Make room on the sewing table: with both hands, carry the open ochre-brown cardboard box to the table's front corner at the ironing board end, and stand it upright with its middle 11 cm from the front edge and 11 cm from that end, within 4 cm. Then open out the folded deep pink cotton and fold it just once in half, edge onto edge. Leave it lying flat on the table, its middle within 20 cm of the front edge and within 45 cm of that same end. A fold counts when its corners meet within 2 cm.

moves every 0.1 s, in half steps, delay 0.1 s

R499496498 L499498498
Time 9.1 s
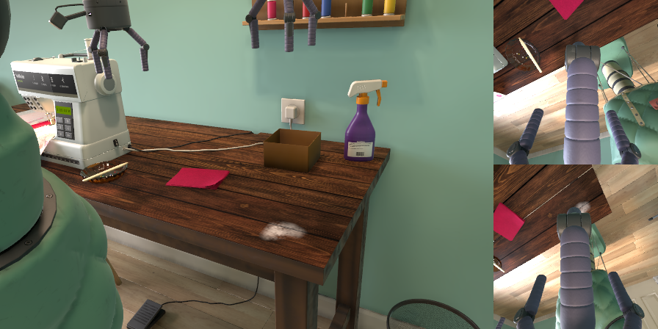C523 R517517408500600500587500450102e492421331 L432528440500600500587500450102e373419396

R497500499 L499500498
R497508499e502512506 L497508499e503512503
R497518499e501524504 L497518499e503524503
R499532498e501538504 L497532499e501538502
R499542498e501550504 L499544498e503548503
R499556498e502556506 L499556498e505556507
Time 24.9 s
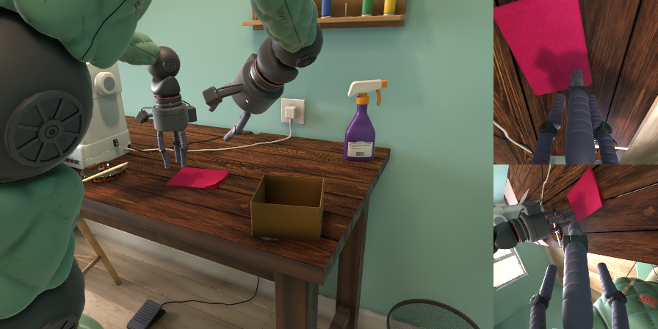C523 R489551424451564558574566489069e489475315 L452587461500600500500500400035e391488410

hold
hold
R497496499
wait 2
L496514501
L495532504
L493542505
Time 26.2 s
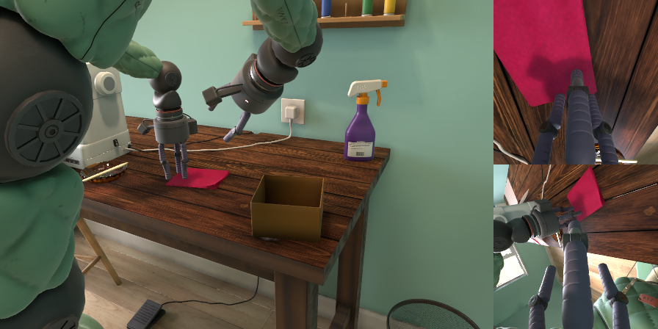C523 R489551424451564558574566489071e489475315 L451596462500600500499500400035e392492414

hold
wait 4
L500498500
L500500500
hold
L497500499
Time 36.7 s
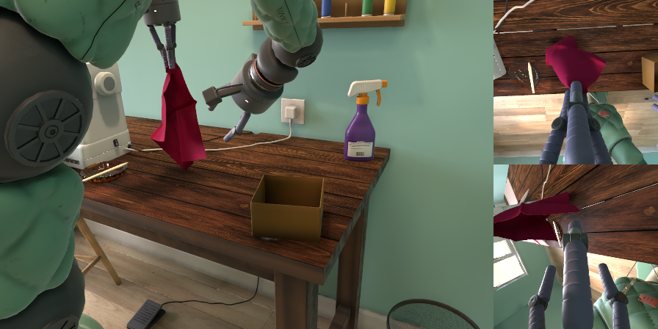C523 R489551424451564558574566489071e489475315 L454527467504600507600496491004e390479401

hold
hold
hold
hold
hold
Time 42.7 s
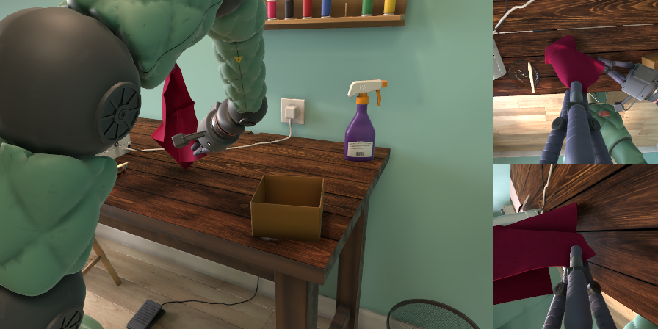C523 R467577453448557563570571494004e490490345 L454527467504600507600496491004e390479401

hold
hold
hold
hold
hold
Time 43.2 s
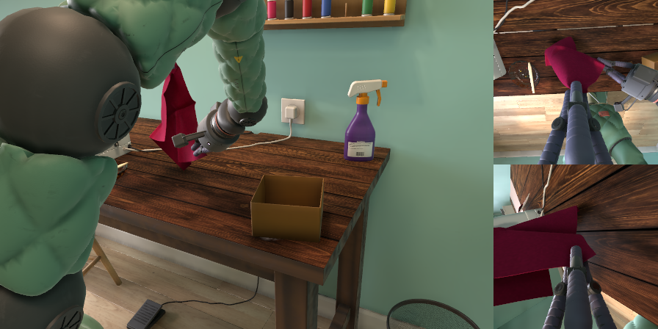C523 R467577453448557563570571494004e490490345 L454527467504600507600496491004e390479401

hold
hold
hold
hold
hold
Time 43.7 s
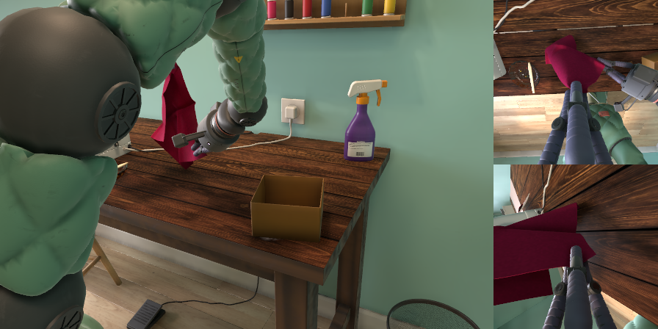C523 R467577453448557563570571494004e490490345 L454527467504600507600496491004e390479401

hold
hold
hold
hold
R501496496499500498500 L497498497502502499500
R503490486495498493500 L492502490501512502500
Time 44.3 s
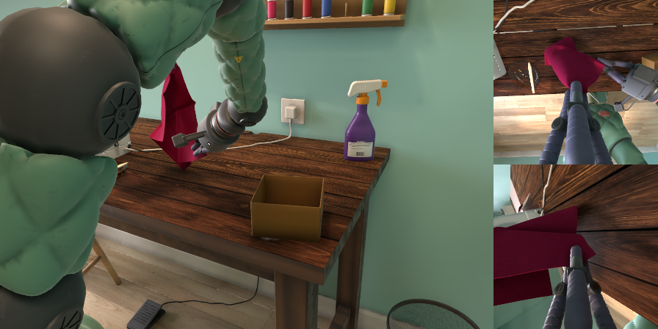C523 R467577453448557563570571494004e490490345 L454527467504600507600496491004e390479401

R504480475491496488500 L485506482501526502500
R506470464487494481500 L478512474501542504500
R507464455483492476500 L471516468499552504500
R509462450480490473500 L466520466499558504500
R511460449479490471500 L466522466499560504500
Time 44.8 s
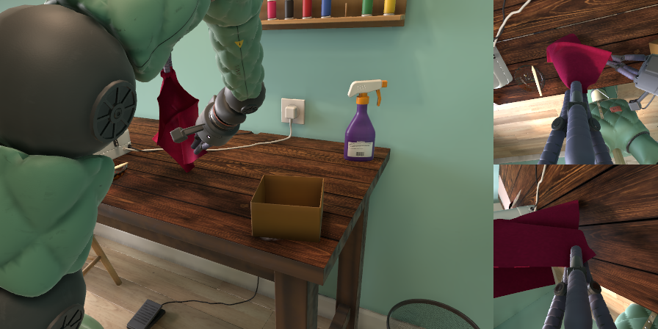C523 R468574448451565558576564492004e489485341 L452529464504600507596498473004e386476399

R511458449478490470500 L468522465499562504500
R511460447476490470500 L468520465499562504500
R511458449477490472500 L467520463499562504500
R511460449477490472500 L468520465499562504500
R511460449477490472500 L467520463498562505500
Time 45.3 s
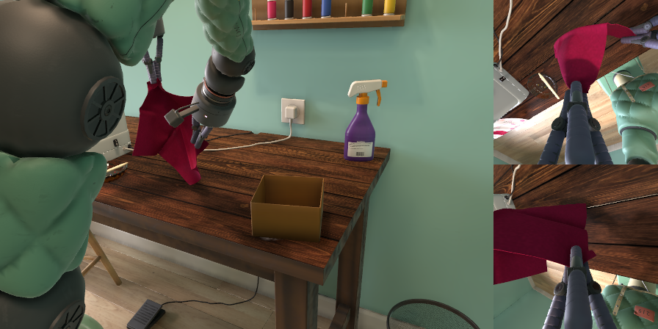C523 R471565437463583543589545489004e484476332 L445534456504600505574501432004e377472394

R511460447477490472500 L468522465498562505500
R511460447477488472500 L467522463498562505500
R511460447476488475500 L465520464499562503500
R511460447476488475500 L467520463499562503500
R511460449476488475500 L466520466499562503500
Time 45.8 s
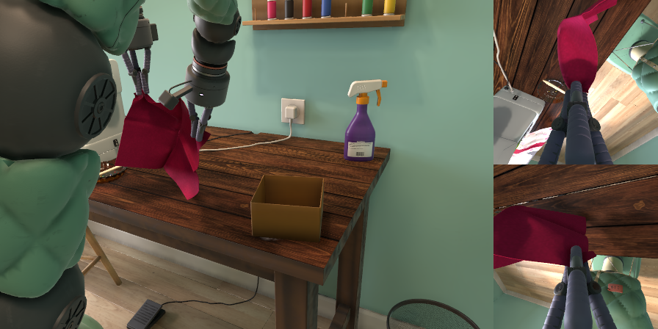C523 R473559428475593528595528491004e481473329 L439539450502600503543502410004e372470391

R511460449476488475500 L468522465499562503500
R511460449476488475500 L468522465499562503500
R511460449474488475500 L468520465499562503500
R509460450475488477500 L470520464499560503500
R508466457478490480500 L474516469499552503500
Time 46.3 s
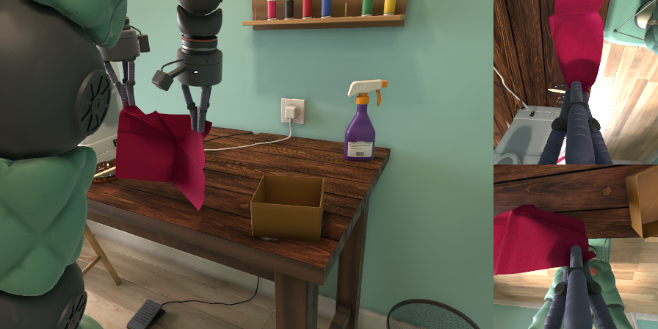C523 R475551418490599511599510496004e478470326 L433544444501600501501501400004e366468387

R507472466484492485500 L478512476499540503500
L486506486499526503500
R502490489
hold
R501496496499500498500
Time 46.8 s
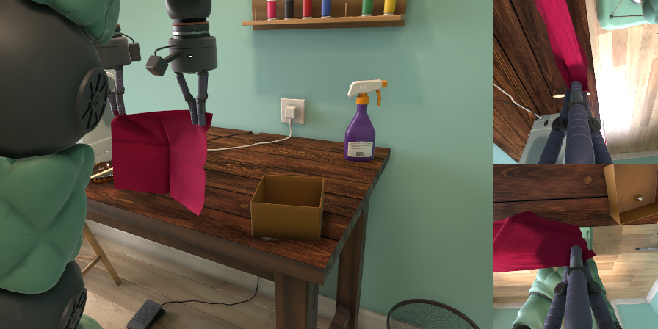C523 R476547412500600501600500500004e477469326 L429546439500600500475500403004e363468384

hold
hold
R501498497
hold
hold
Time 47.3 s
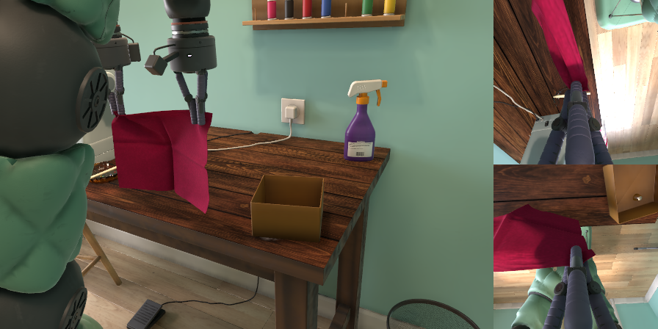C523 R476546412500600500600500500004e477469326 L429547439500600500474500403004e363468384

hold
hold
hold
hold
hold
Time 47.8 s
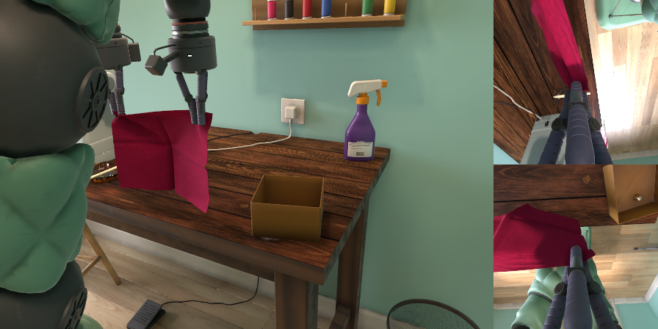C523 R476547412500600500600500500004e477469326 L429547439500600500474500403004e363468384

hold
hold
hold
hold
hold
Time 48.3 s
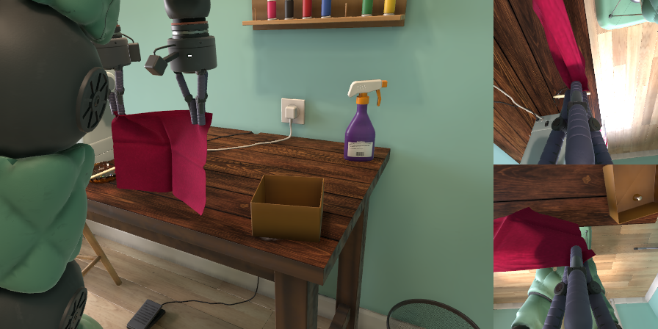C523 R476547412500600500600500500004e477469326 L429547439500600500474500403004e363468384

hold
hold
hold
hold
hold
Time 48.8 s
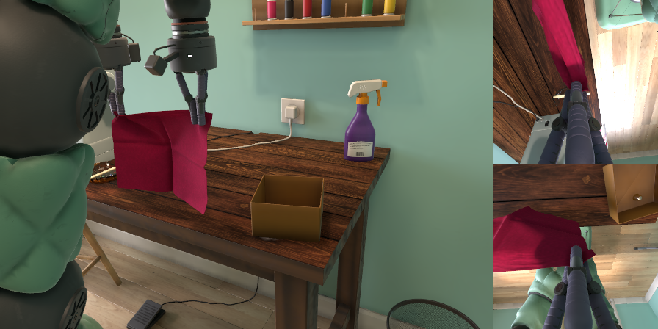C523 R476547412500600500600500500004e477469326 L429547439500600500474500403004e363468384

hold
hold
hold
hold
R504520505 L502518506
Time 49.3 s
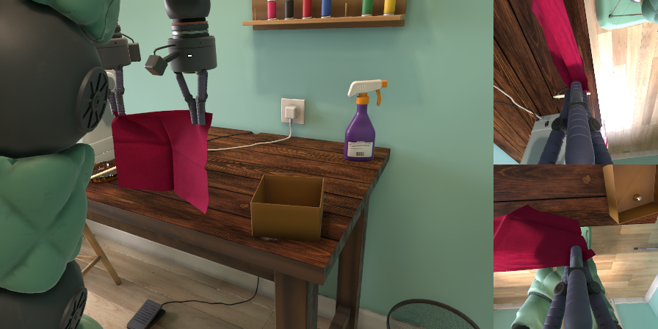C523 R476547412500600500600500500004e477469326 L429547439500600500474500403004e363468384

R509542512 L507542512
R514564520 L512562521
R519570529 L515570529
R524572536 L520572537
R527572544 L525570544
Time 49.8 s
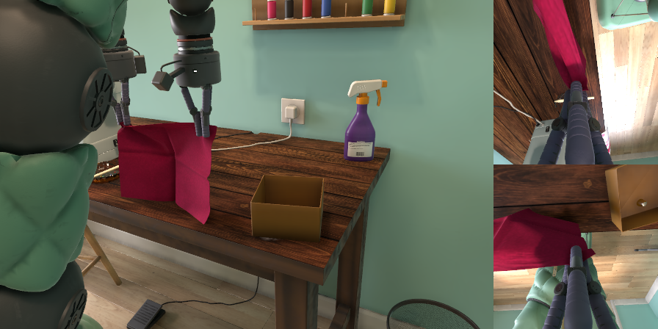C523 R478555415500600500600500500004e478471331 L431555442500600499474499403004e366470388

R530572548 L529572549
R533570554 L531570555
R535568555 L531568557
R536566557 L533566560
R536564557 L532562559
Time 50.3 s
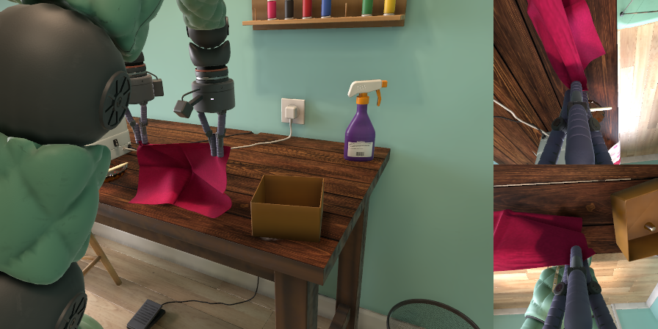C523 R483569425500600500600500500004e480478343 L436569452500600499474499403004e375476398

R535560555 L532560559
R535556555 L531556557
R535552555 L533554556
R535550555 L533552556
R535550555 L531550557
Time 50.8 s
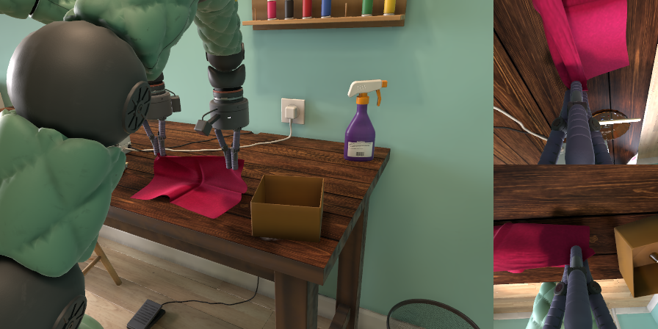C523 R490581437500600500600500500004e483487356 L443581463500600499474499403004e384485408

R532546552 L531546555
R530544548 L527542550
R528538543 L525538544
R525534540 L521534541
R524530536 L520532537
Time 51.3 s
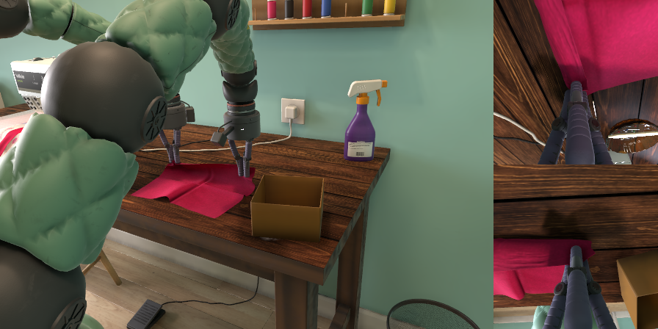C523 R496591447500600500600500500004e485498366 L449590474500600499474499403004e392495417

R522528532 L519528534
R516520522 L513520525
hold
hold
hold
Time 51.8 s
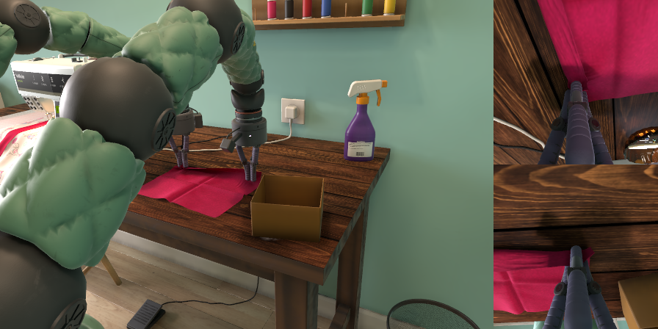C523 R500596453500600500600500500004e486505372 L452596480500600499474499403004e396502421

R502496499
hold
R501494497 L497494499
R494476489500502500500 L493476492500502500500
R487456477500504500500 L488456483500504500500
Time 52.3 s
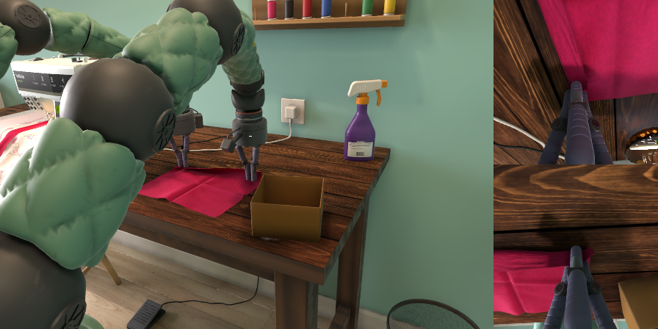C523 R500596453500600500600500500004e486505372 L452596480500600500474500403004e397502421

R479438467502506499500 L480438475500506500500
R473434456502508499500 L475434467500506500500
R466442447506506498500 L468442459500506500500
R458454437508506497500 L463454452
R451468429511504494500 L459470445501504502500
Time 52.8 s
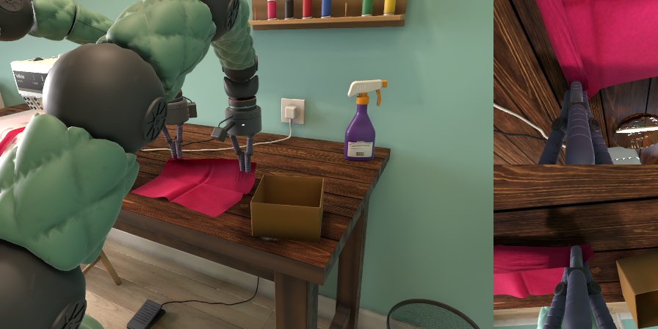C523 R496587448501600501600499496004e485496365 L449587476501600500471500404004e392494416

R448480421512502493500 L455482440
R445494420514500493500 L454496438
R448506421514500493500 L455504440
R452516426512500493500 L458514443
R456524433511500494500 L463522450
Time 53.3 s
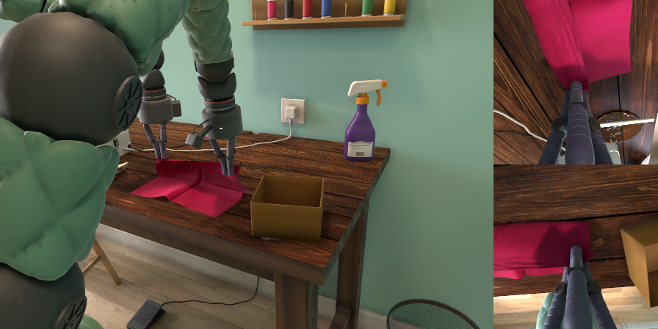C523 R485584432506599511600494495004e481482347 L440584463500600500469500405004e382484408

R462534442509500495500e493480469 L467534457
R466540448508500497500 L471542462
R471544455506500498500 L475544467
R475542460506500498500 L477542472e495498508
R483530472 L484528480
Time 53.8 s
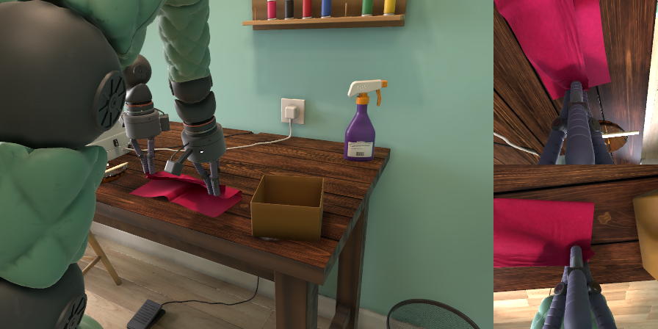C523 R479590423509598516599492494004e479479342 L435591456500600500469500405004e379483406

R489516483
hold
L497500499
hold
hold
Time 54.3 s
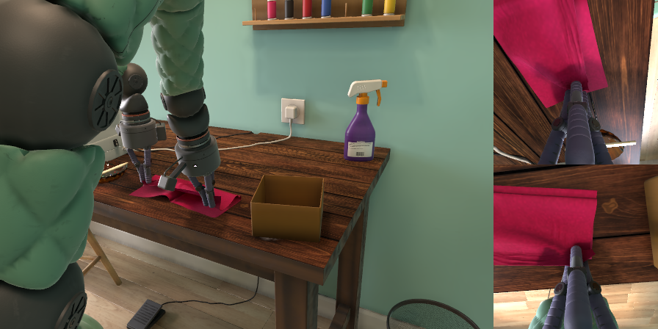C523 R476595420510598518599491494004e479479342 L433594453500600500469500405004e379482407

R502500495 L495504491
R504502492 L492510484
R504504492 L491516480
R504504492 L492518484
R502504495 L494518489
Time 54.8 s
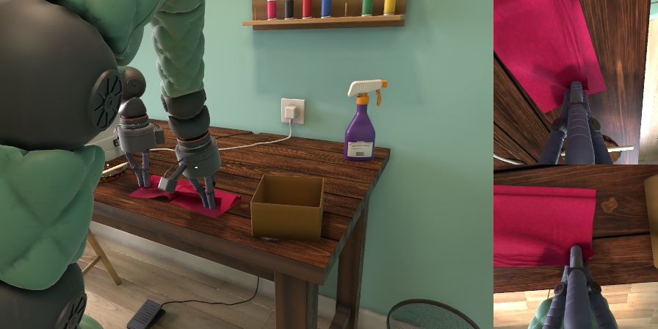C523 R477595419510598518599491494004e479480341 L432596451500600500469500405004e378482407

R502504495 L495518493500500500540
L497512497500500500540
L497506499500500500540
L497504499501498502540
L497502499501498502540
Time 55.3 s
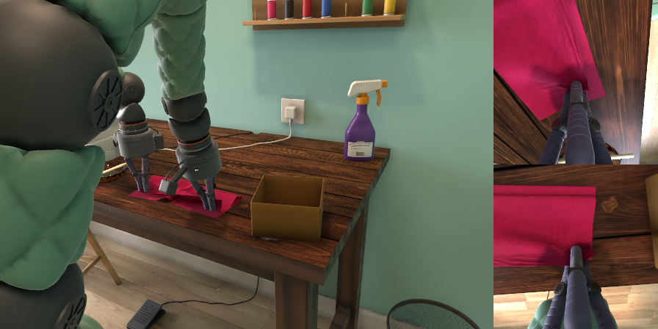C523 R477596419510598518599491494004e480480342 L432599450501600500469500405010e378483408

L497502499501500502540
L499504498500500500529
hold
hold
hold
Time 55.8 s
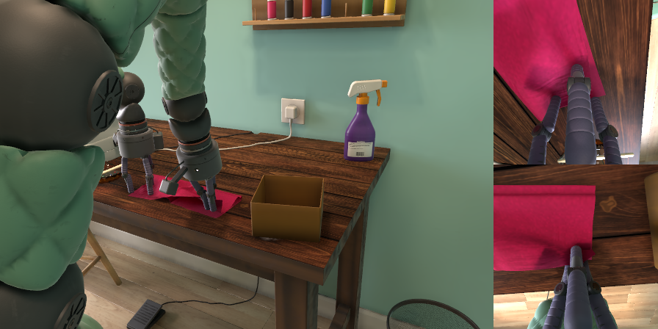C523 R477596419510598517599491494004e480480342 L432599451500600500469500405051e378483408

R499496498500500500518
L499502496
hold
R500496500 L498502494
L497502492
hold
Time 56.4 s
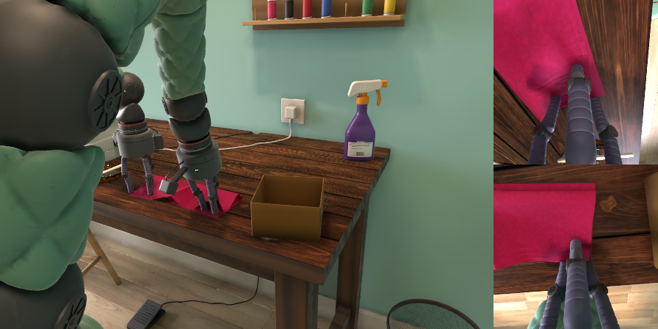C523 R477596419510598517599491494022e480480342 L432599450500600500469500405051e378483407

R499494498 L497502492
hold
R499492496
R494480489
R490464484500500500503
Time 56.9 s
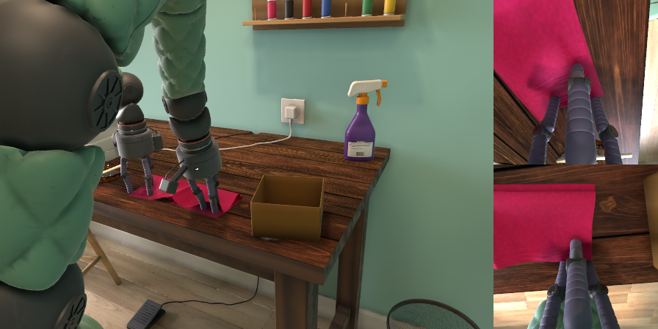C523 R477596419510598517599491494022e480480341 L431599450501600500469500405052e378483407

R491446488
R497440503500500500514 L498500494
R510450535496498501500 L499490496
R518466568492496503527 L499478496
R528484594491496503500 L503468501
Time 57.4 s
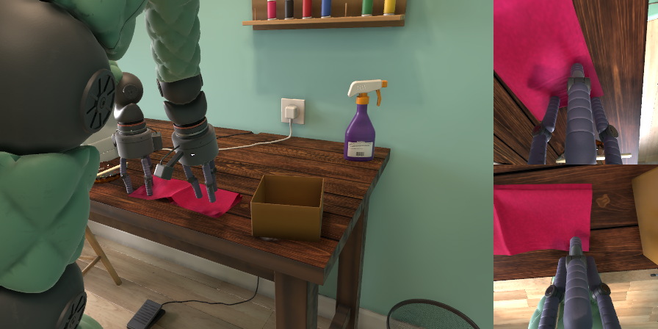C523 R476587418510598517599491494035e478476337 L431599449500600500469500405052e378483407

R530500604489494506511 L508464505
R527514599491496505500 L518472515
R525526587493496505503 L525484523
R518540561494496502500 L525502523
R511552536 L521514518
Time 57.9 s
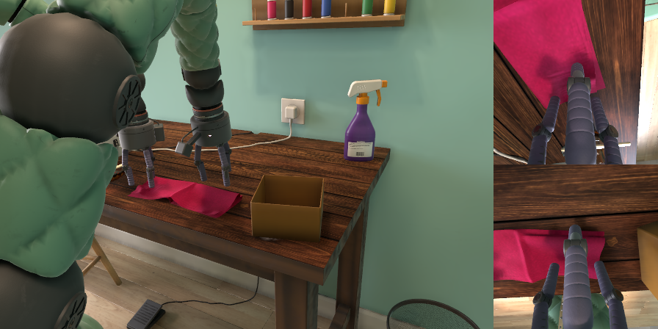C523 R482587438506599510600494498060e480485354 L433594452500600500469500405052e378482406

R504550518 L512524509
R502542506 L506526504
R501532502 L502524499
R501526497 L499516498
R499518498 L499510498
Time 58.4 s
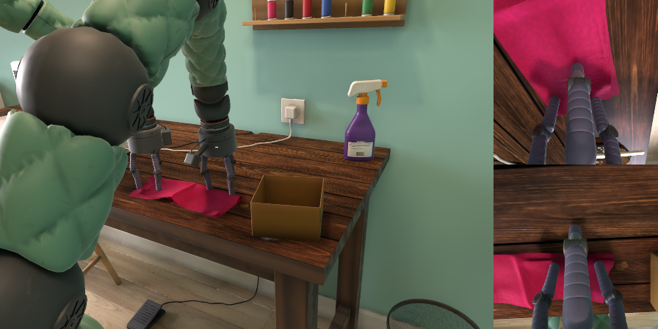C523 R483597443506599509600494500060e481492362 L436599454500600500469500405052e382485410

R499510496
hold
hold
L501504502500502500500
L499504504500506500500
L499504509500510500500
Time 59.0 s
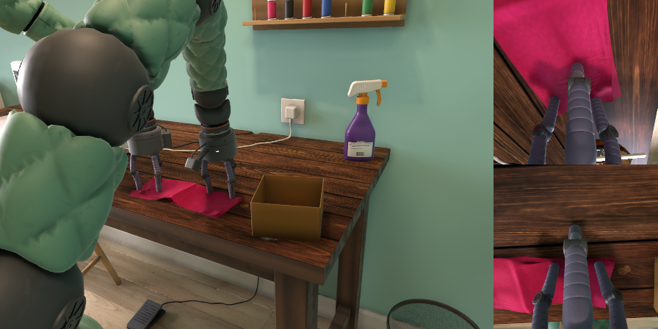C523 R483598443506599509600494499060e481493362 L436599454500600500469500405052e382485410

L498504511500512500500
L497504514500514500500
L497504516500514500500
L497504514500514500500
L498504511500512500500
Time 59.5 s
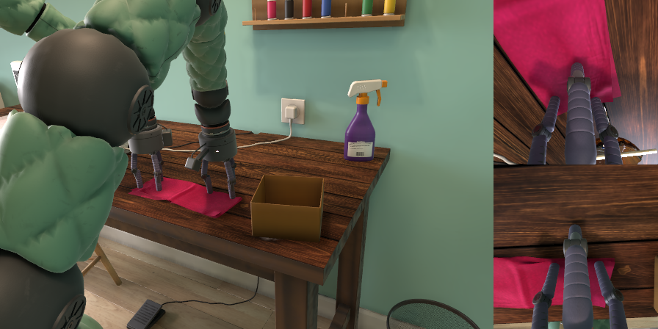C523 R483598443506599509600494499060e481493362 L436599457500600500461500408052e382486411

hold
L497504503
hold
hold
R499482496 L497484499
R498460494 L497462499500500500503
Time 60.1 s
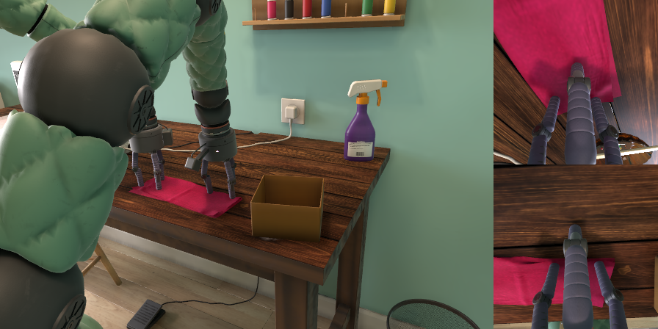C523 R483598443506599509600494499060e481493362 L436599458500600500457500410052e382487411

R497440486500500500500 L494442496
R494428477498500501505 L488428491502500499507
R489424459497500503500 L481422488
R485422446495500504510 L475420484500500500512
R480416428493500505500 L469416479
